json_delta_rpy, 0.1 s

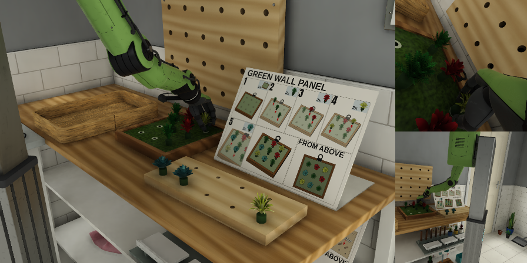R 550 -361 53, 7 -27 -96, 100 -4 8, 22, tips 14 26 123, 21 66 125, 4 60 124, -13 58 121. Base. Camera -747 -639 549, 91 21 -36, 21 -98 -4

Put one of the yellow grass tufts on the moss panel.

{"arm": {"grip": 0.08, "thumb": {"thumb_x": -0.3, "thumb_y": -5.8, "thumb_z": 1.3}, "index": {"index_x": 0.4, "index_y": 4.8, "index_z": 1.3}, "middle": {"middle_x": -0.3, "middle_y": 1.4, "middle_z": 0.2}}}
